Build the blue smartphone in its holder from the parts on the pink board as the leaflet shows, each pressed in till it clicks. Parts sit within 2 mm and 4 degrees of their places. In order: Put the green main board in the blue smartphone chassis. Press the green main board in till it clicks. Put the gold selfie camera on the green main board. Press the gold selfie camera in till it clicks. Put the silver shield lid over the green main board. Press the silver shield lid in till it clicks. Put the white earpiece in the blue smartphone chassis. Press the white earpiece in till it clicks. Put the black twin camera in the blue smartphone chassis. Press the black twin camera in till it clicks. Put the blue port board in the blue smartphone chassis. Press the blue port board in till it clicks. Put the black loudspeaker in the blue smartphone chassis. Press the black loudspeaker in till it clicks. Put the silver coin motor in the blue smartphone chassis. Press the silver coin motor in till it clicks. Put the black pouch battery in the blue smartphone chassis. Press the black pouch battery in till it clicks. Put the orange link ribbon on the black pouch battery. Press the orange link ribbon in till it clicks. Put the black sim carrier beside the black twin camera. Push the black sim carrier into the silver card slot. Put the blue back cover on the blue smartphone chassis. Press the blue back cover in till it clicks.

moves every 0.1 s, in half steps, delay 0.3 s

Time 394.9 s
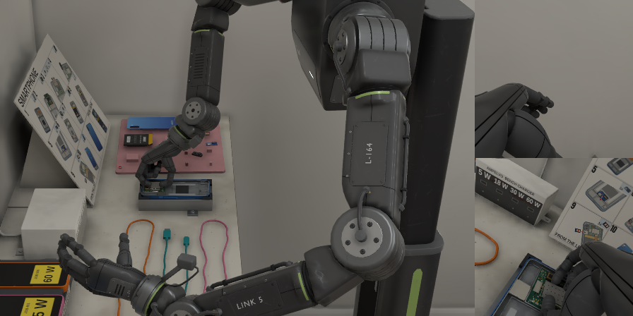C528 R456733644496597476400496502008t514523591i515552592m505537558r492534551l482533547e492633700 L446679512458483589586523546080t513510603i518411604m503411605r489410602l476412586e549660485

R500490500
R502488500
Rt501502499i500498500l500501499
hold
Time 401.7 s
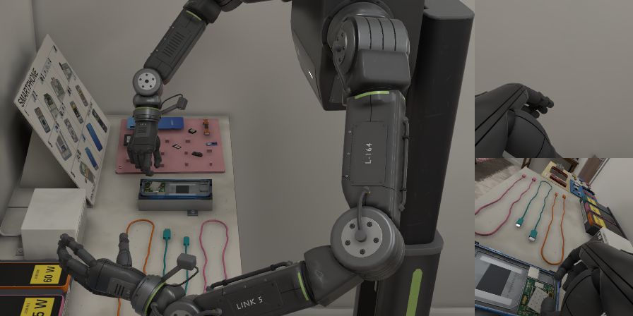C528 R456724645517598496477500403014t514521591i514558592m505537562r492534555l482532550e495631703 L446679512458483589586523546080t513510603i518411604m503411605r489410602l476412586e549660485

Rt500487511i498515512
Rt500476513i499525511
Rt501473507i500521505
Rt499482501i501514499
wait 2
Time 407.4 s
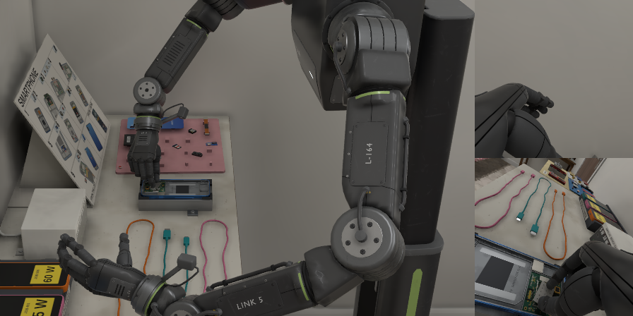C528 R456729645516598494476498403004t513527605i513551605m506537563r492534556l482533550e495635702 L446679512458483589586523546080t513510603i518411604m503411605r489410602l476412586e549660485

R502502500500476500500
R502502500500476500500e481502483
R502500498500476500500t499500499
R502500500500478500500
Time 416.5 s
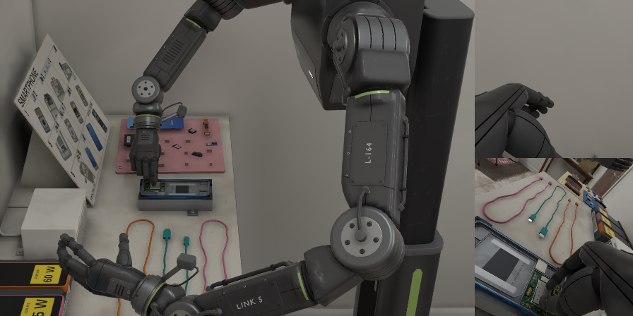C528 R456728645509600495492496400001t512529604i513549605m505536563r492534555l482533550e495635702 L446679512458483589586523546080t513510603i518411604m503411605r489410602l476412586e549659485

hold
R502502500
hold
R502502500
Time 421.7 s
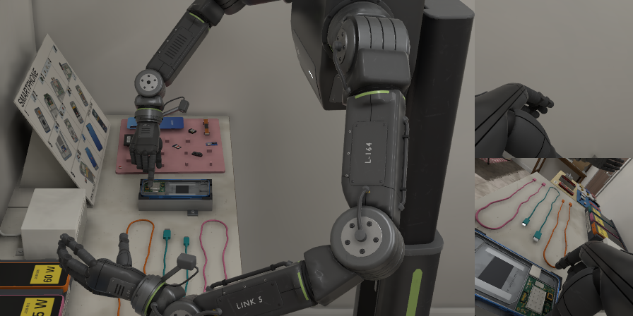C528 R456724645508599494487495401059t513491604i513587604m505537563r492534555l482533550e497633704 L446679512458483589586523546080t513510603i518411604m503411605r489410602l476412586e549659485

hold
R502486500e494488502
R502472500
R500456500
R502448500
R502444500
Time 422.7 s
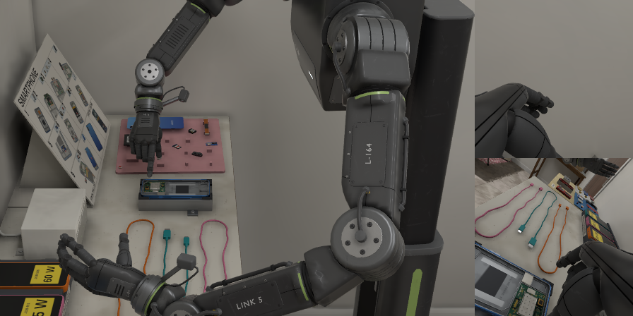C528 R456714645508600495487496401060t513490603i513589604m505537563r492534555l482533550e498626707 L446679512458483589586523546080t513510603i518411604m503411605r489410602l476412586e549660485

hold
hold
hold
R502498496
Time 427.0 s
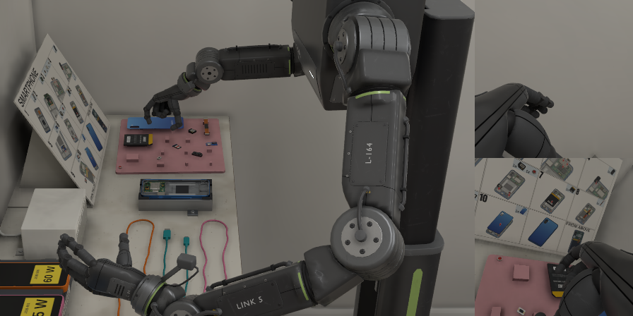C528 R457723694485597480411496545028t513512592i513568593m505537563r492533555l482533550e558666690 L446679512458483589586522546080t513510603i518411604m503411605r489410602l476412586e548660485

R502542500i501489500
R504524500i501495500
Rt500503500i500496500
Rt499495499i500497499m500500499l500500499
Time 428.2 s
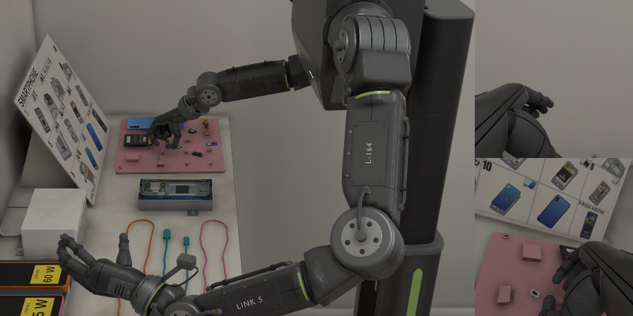C528 R457734693485597480411496545009t514523590i515553591m506536562r492533555l482532550e555669687 L446679512458483589586523546080t513510603i518411604m503411605r489410602l476412586e548660485

R495530488m500500501r500500501
R500528494t500501500
R502518498
hold
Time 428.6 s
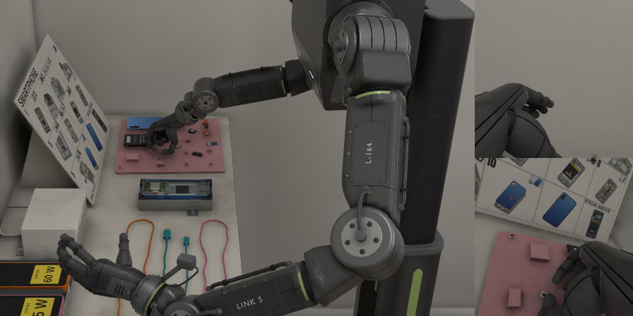C528 R455738691485597480411496546007t515525591i515554591m506536563r492534556l482533550e553672684 L445679512458483589586522546080t513510603i518411604m503411605r489410602l476412586e548660485

hold
hold
R500500500500502500500
hold
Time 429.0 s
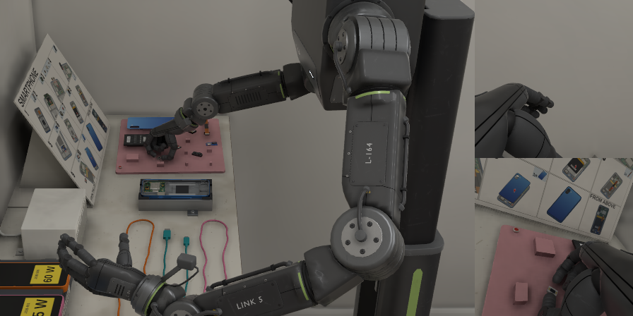C528 R455740690485597480411496546006t515526590i515554591m506536563r492534556l482533550e552673683 L446679512458483589586523546080t513510603i518411604m503411605r489410602l476412586e548660485

hold
hold
R502500502
hold
hold
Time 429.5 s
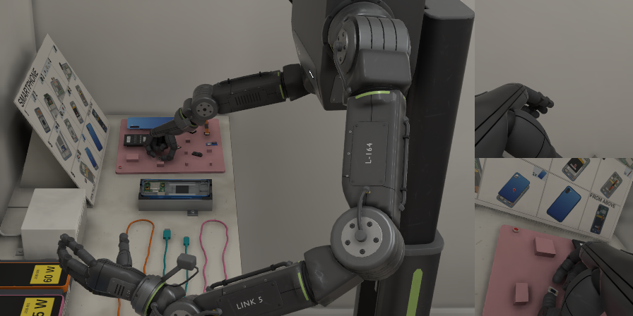C528 R455740691485597481412496546006t515526590i515554591m506536563r492534556l482533550e552673682 L446679512458483589586523546080t513510603i518411604m503411605r489410602l476412586e548660485

hold
hold
R502502500
hold
R504502500
R504504500502498500500t499499501
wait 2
R502502502500500500500
Rt499498502
Rt499497502
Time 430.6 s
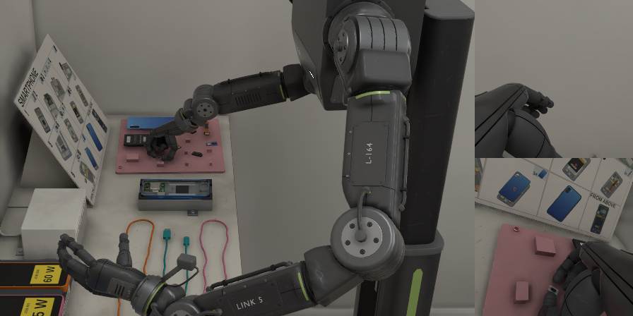C528 R455740690485597481411496546005t515527589i515554591m506536563r492534556l482533550e552673682 L446679512458483589586523546080t513510603i518411604m503411605r489410602l476412586e548660485

hold
Rt499500501i500497500
Rt499503501i500495500
R502504500498500500500
Rt500503500i501495500
Rt500503500i501495500
Ri501495500
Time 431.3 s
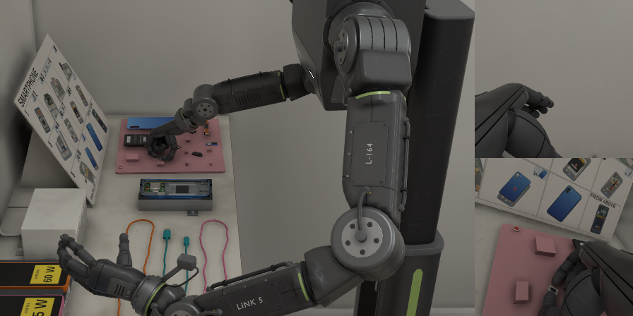C528 R455740690486597481411496546002t515528590i515550592m506536563r492534556l482533550e552673682 L446679512458483589586523546080t513510603i518411604m503411605r489410602l476412586e548660485

Rt500503501i500495500
R498504502t500499500i499500500
Rt500501499i500498498m500500499r500500499l501500499
Rm500500498r500500498l501500498
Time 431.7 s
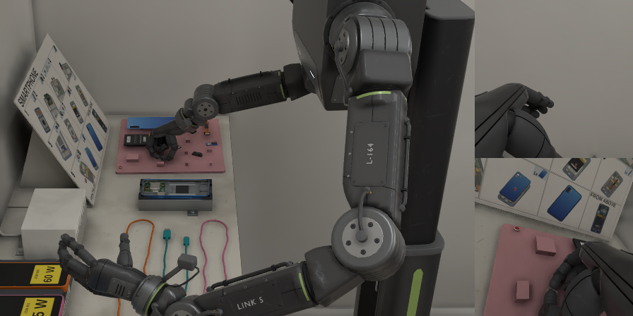C528 R455740690486597480411496546000t515529591i516545592m506536563r492534556l482533550e552673683 L446679512458483589586523546080t513510603i518411604m503411605r489410602l476412586e548660485

Rt500503500m500500497r500500497
R500496502m500500497l500500498
R502486502i500498499r500500498l500500498
R500468498m500500498r500501498
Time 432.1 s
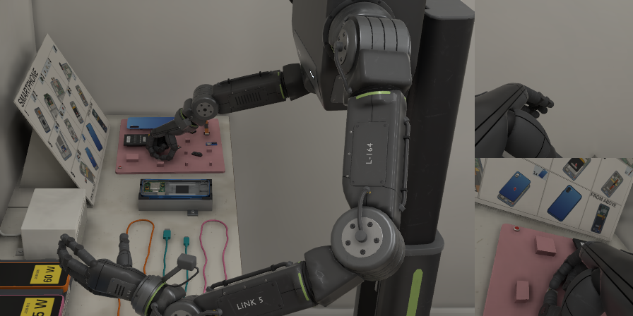C528 R455741690486597480411496546000t515529590i516544591m506536560r492534553l482533548e552673683 L446679512458483589586523546080t513510603i518411604m503411605r489410602l476412586e548660485

R502450490500496500500
R498438468500490502500
R497434440500482502500
R494444412500472500500
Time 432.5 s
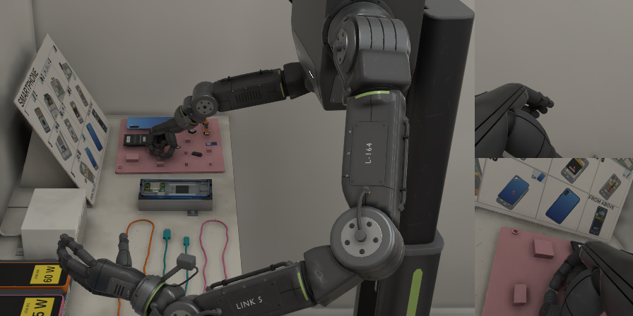C528 R455735690486597480411496545000t515529591i516545591m506536558r492535551l482533547e553672683 L445679512458483589586522546080t513510603i518411604m503411605r489410602l476412586e548660485

R489458388500464500500
R488474376500460500500
R488486370500458500500
R490494372498458500500
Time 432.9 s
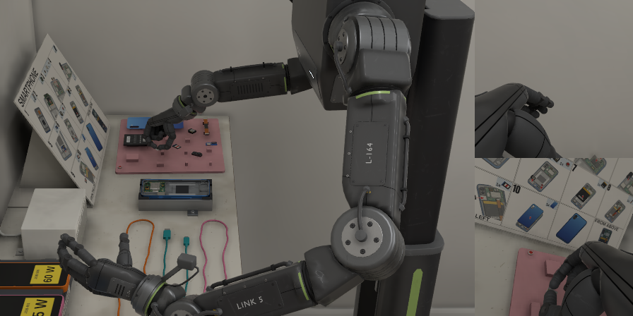C528 R454727675489597479405496531000t515529591i516545591m506536558r492535551l482533546e555671685 L446679512458483589586523546080t513510603i518411604m503411605r489410602l476412586e548660485

R490498382498460500500
R493504396498466500500
R494512416498472500500
R495520440498480500500
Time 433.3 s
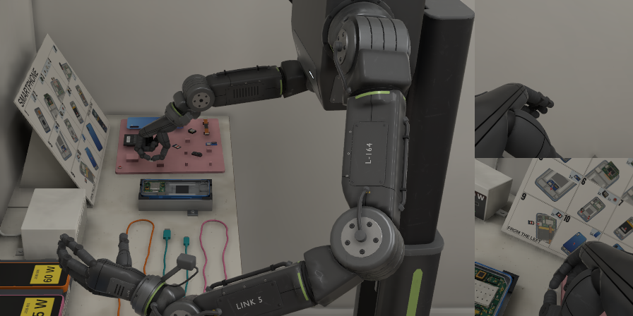C528 R452726657493597477401496512000t515529591i516545591m506536558r492535551l482533546e550673683 L446679512458483589586522546080t513510603i518411604m503411605r489410602l476412586e548660485

R498528464
R499526484500494502500
R502518496
hold
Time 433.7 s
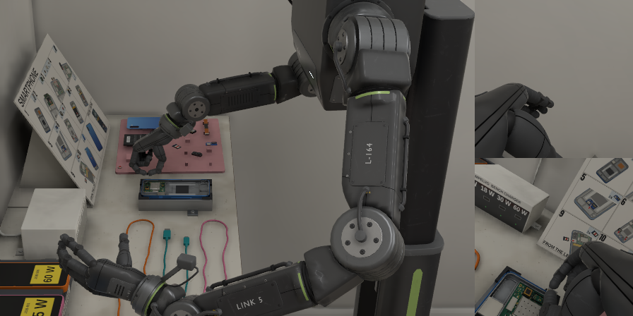C528 R451729645496597476400496499000t515529591i516545591m506536558r492535551l482533546e546674681 L445679512458483589586522546080t513510603i518411604m503411605r489410602l476412586e548660485

hold
Rt500503498i500497499
hold
R500500500498500500500
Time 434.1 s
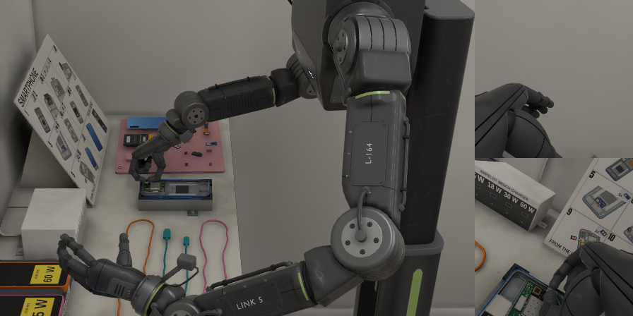C528 R451731645496597476400495498000t515529591i516545591m506536558r492535551l482533546e546675681 L446679512458483589586523546080t513510603i518411604m503411605r489410602l476412586e548660485

R502502500494498498500
R502506502488498499500
R504508502484498499500
R504508504482498499500
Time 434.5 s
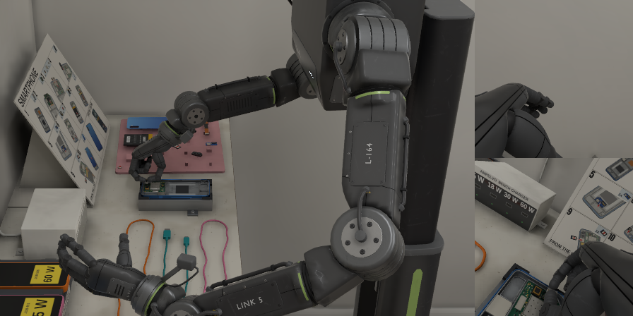C528 R451731645496597475400495497000t514529590i516545592m506536558r492535551l482533546e545675681 L446679512458483589586523546080t513510603i518411604m503411605r489410602l476412586e548660485

hold
hold
hold
hold
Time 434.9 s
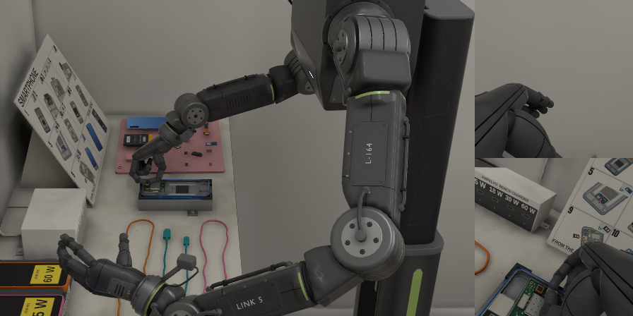C528 R451732645497594467400496497000t514529590i516545592m506536558r492535551l482533546e544673684 L446679512458483589586523546080t513510603i518411604m503411605r489410602l476412586e548660485

hold
R500500502498502500500
R500502502t500502499i500498499
Rt500501500i500499500
Rt500499500i500501500
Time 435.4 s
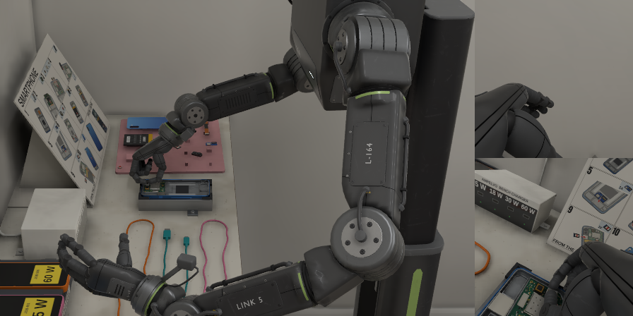C528 R451732645497594466400496497000t514529590i516545592m506536558r492535551l482533546e544673685 L446679512458483589586523546080t513510603i518411604m503411605r489410602l476412586e548660485

Rt500499500i500502500
Rt500498500i500503500
Rt500497500i499504500
Rt500496500i499506501
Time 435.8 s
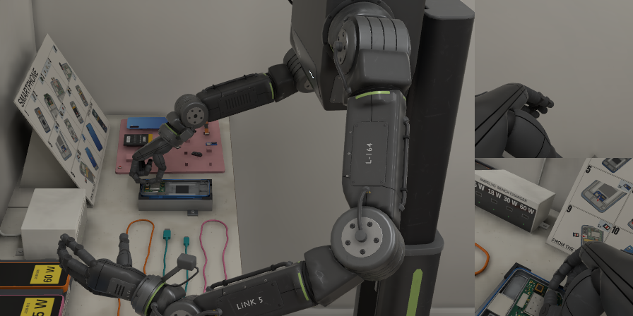C528 R451733645497594465400496497000t514528590i516545591m506536558r492535551l482533546e544673685 L446679512458483589586523546080t513510603i518411604m503411605r489410602l476412586e548660485

Rt500498500i499506501
Rt500501500i499505501
Rt500501500
hold
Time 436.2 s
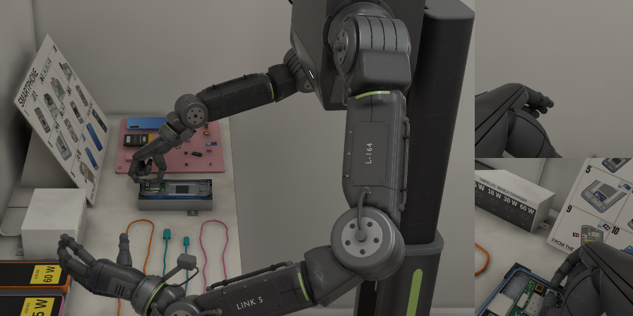C528 R451733645497594465400496498005t514525590i515549591m506536558r492535551l482533546e544673685 L446679512458483589586523546080t513510603i518411604m503411605r489410602l476412586e548660485

R502494500
R502488500502500500500
R502484500506500500500
R504484502512500499500i500501500m500500502r500500502l500500501
R504486502520500497500m500500503r500499502
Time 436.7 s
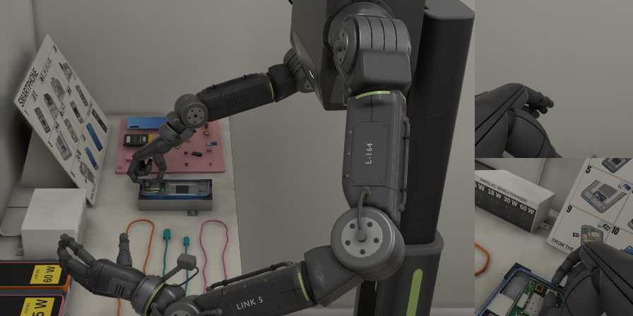C528 R451732645497594466400496497006t514526590i515552592m506536558r492535551l482533546e544673685 L446679512458483589586522546080t513510603i518411604m503411605r489410602l476412586e548660485

R506484502526500497500i500500499m500500504r500499503l500500501
R504484502528502497500t500501500r500500502l500500501
R504484504526502497500i500499500r500500502l500500501
R504488504524500497500l500500501
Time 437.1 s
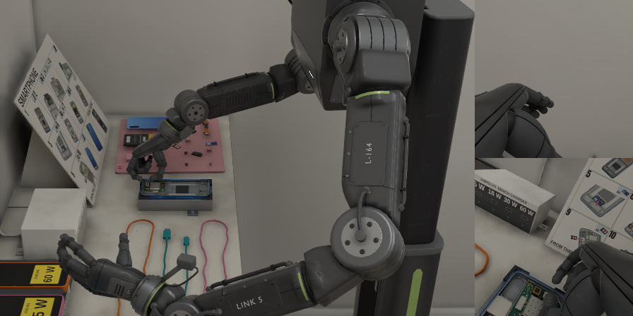C528 R452730646498597474400497497006t514526590i515553592m506536561r492534553l482533547e545674683 L446679512458483589586523546080t513510603i518411604m503411605r489410602l476412586e548660485

R504490502520500497500l500500501
Rl500500501
R502496500
R502498502502500500500l500500501
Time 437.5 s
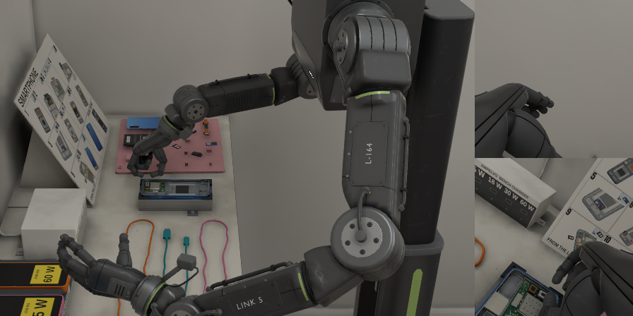C528 R452728646500599487400499498005t514527590i515552592m506536562r492534555l482533549e545675680 L446679512458483589586522546080t513510603i518411604m503411605r489410602l476412586e548660485

R502498502
hold
hold
Rt503501501i500503501m499500501
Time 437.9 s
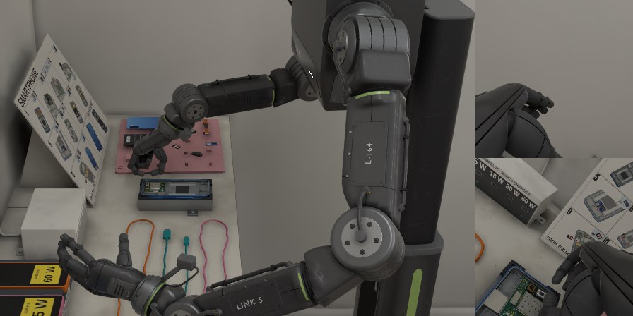C528 R452727647500600491400500498005t514527590i515552592m506536562r492534555l482533550e545676679 L446679512458483589586523546080t513510603i518411604m503411605r489410602l476412586e548660485

Rt520511502i498517507m499500512r500499506l501499501
Rt535525496i501544505m497524538r498507528l500499512
Rt536538484i505554494m498568537r495541544l494518534
Rt519544474i506546482m499585511r492578526l484555530
Rt498538474i507525484m501563488r494575499l483565509
Rt490523484r499544484l489548489
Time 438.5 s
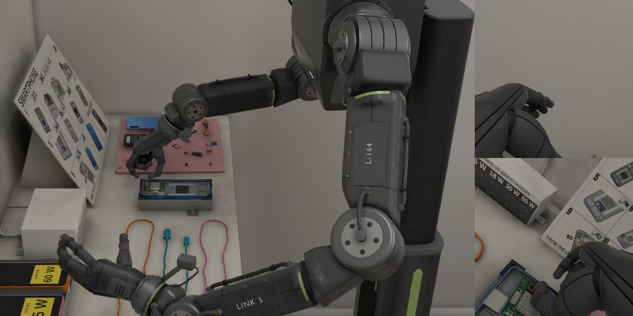C528 R452727647500600491400500498016t550549588i515595598m503562602r490542587l482534567e545676679 L446679512458483589586523546080t513510603i518411604m503411605r489410602l476412586e548660485

Rt495508494i502499501m500506495l498518489
Rt497495504i496483515m500483510r502496503
Rt494482511i492457524m500443512r502464514l502484509
Rt485470510i494433519m501420484r505428499l509449507
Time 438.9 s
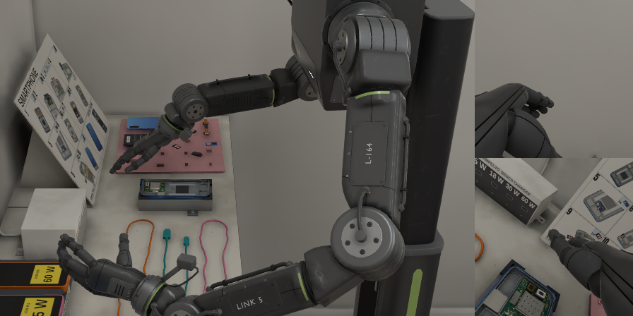C528 R452727647500600491400500498023t550585563i522619583m504624591r485617587l466599576e545676679 L446679512458483589586523546080t513510603i518411604m503411605r489410602l476412586e548660485

Rt475463501i498439506m502437461r505429467l514437483
Rt477469496i501464498m502472462r504458459l511455468
Rt484481495i500488497l508485470
Ri500497499l503499486
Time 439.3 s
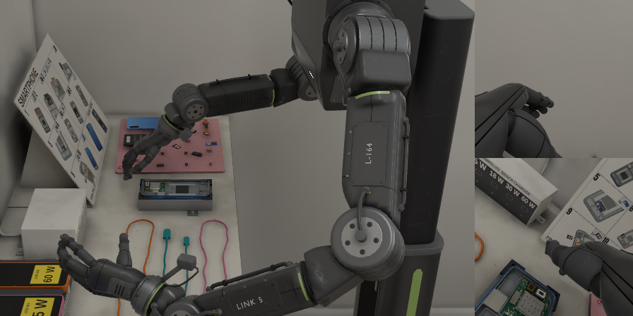C528 R452727647500600491400500498000t534557573i514554608m504542581r490545586l474547582e545676679 L446679512458483589586522546080t513510603i518411604m503411605r489410602l476412586e548660485

Rt496498498r500500495l501501494
R502500500t499499499i500499500r500500496
R502504502t499500498l500500499
R502510502502500500500t499500498r500500499
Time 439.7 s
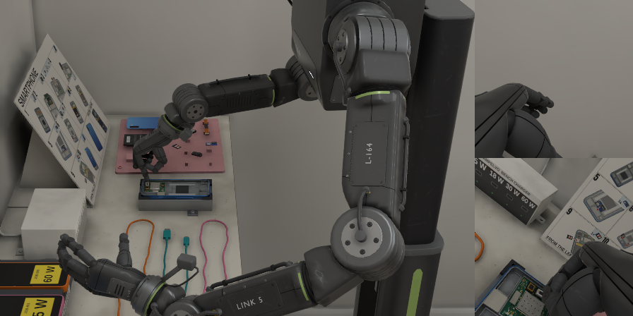C528 R452727647500600491400500498000t519538570i515541605m505536563r492533559l481533552e545676679 L446679512458483589586523546080t513510603i518411604m503411605r489410602l476412586e548660485

R502514502
R502512500
hold
R502502502500506500500
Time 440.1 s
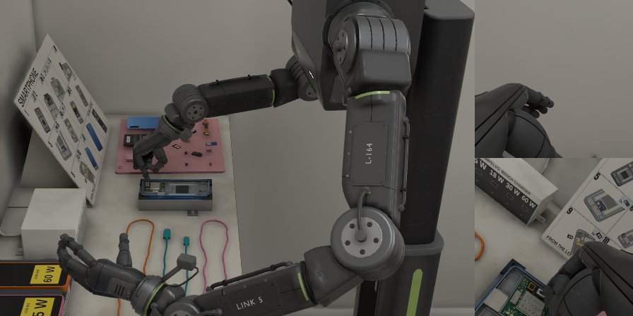C528 R453728647500600491400500498000t518537568i515540605m505536563r492533556l481533550e545676679 L446679512458483589586523546080t513510603i518411604m503411605r489410602l476412586e548660485

R502502502500514500500
R502502502500518500500
R502502500500514500500
hold
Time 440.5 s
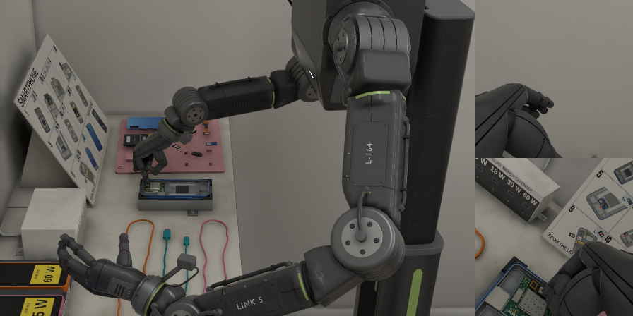C528 R452729647500600492400500500000t518537568i515540604m505536563r492534556l481533550e546676678 L446679512458483589586523546080t513510603i518411604m503411605r489410602l476412586e548660485

R502498500
R502492502i500502501
R502482502
R502480502i500501500
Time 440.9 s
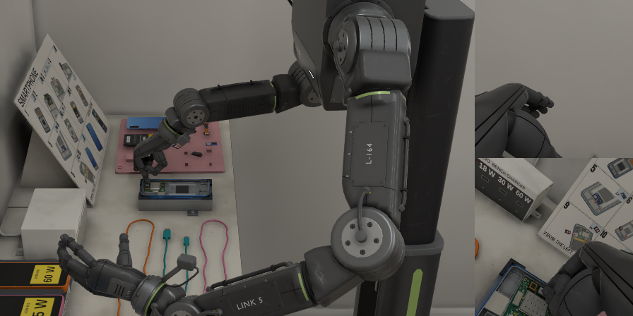C528 R452729646500600492400500506000t518537568i515539604m505536563r492534556l481533550e546678675 L446679512458483589586523546080t513510603i518411604m503411605r489410602l476412586e548660485

Ri500499500
hold
hold
hold
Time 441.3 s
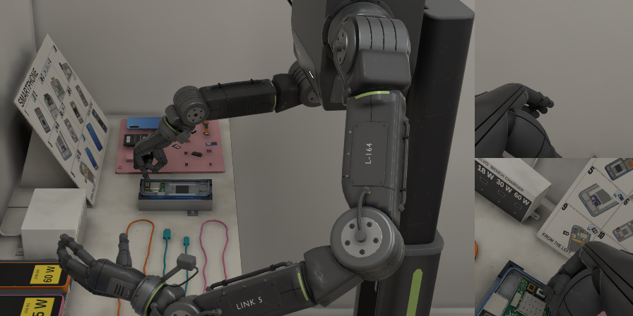C528 R453727647500600492400500506000t518537568i515539604m505536563r492534556l481533550e547677675 L446679512458483589586523546080t513510603i518411604m503411605r489410602l476412586e548660485

R502504500
R502510500
R502516500
R502520502
R502520502
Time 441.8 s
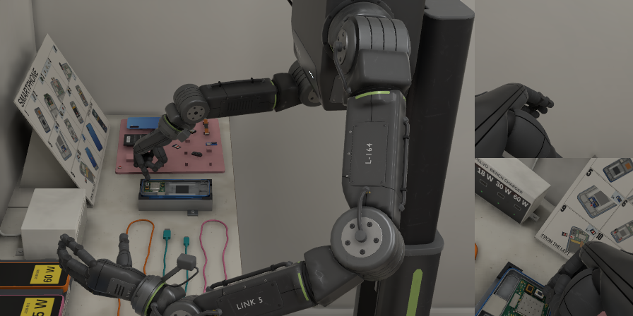C528 R453727646500600492400500506000t518537568i515540605m505536563r492534556l481533550e547677675 L446679512458483589586522546080t513510603i518411604m503411605r489410602l476412586e548660485

R502518502
R502518502
R504520502i499502501
hold
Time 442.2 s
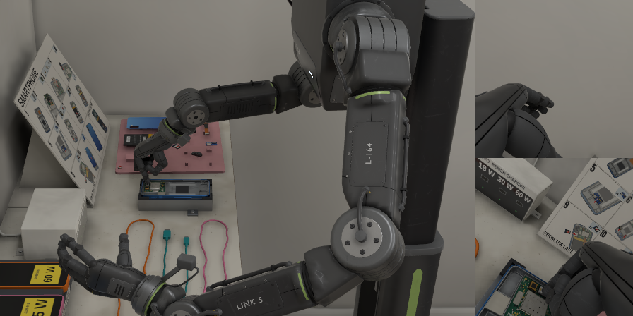C528 R452729646499600491400500506000t518537568i515539604m505536563r492534556l481533550e547678675 L446679512458483589586523546080t513510603i518411604m503411605r489410602l476412586e548659485

R506514500i499504501
R506504500i499503501
R504492500
R504482502i499504501
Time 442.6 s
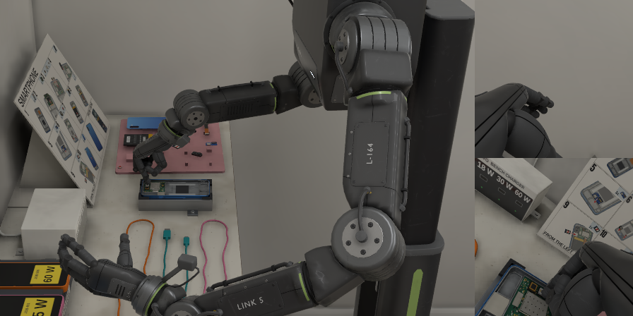C528 R452730646499600491400499506000t518537568i515537604m505536563r492534556l481533550e546678674 L446679511458483589586523546080t513510603i518411604m503411605r489410602l476412586e548660485

R502474502i499504501e501494512
Ri500502501e499494512
R504486500
Ri500501500
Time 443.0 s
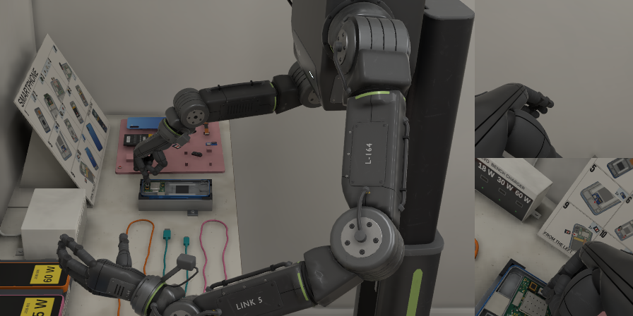C528 R452728647500600492400500506000t518537568i515539604m505536563r492534556l481533550e547677675 L445679512458483589586522546080t513510603i518411604m503411605r489410602l476412586e548660485

R502498500
hold
Ri500499500
Rt500500502i500501501
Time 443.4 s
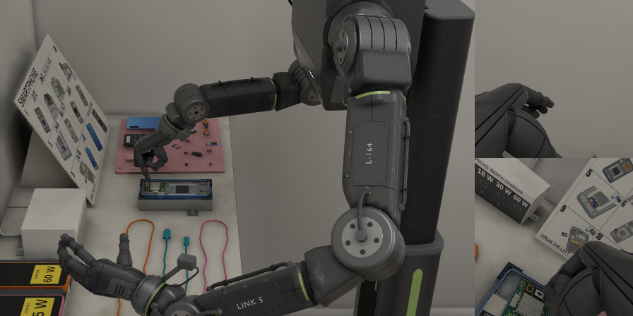C528 R453726646500600492400500506000t518537568i515540604m505536563r492534556l481533550e546677676 L446679512458483589586523546080t513510603i518411604m503411605r489410602l476412586e548659485

Rt499498514i498513503
Rt497484532i498531503
Rt496465533i498542499
Rt496457520i500536496l501500500
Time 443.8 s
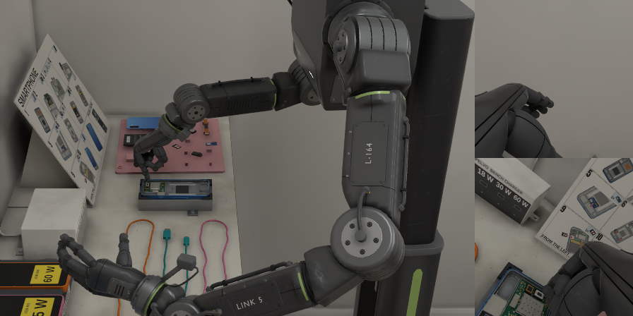C528 R453726646500600492400500506000t517536577i514548607m505536563r492534556l481533550e546677676 L446679512458483589586523546080t513510603i518411604m503411605r489410602l476412586e548659485

Rt498470506
Rt499484498
Rt500493498
hold
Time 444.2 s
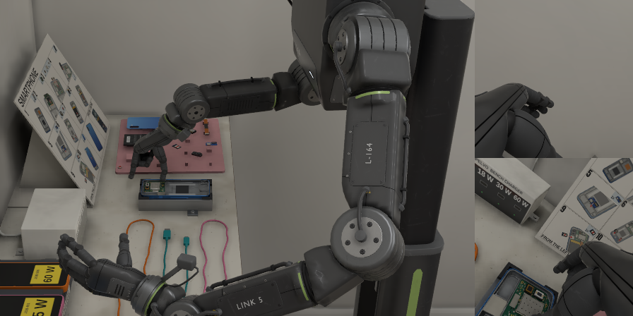C528 R453726646500600492400500506052t513496605i513585605m505536563r492534556l482533550e546677676 L446679512458483589586522546080t513510603i518411604m503411605r489410602l476412586e548659485

hold
hold
hold
hold
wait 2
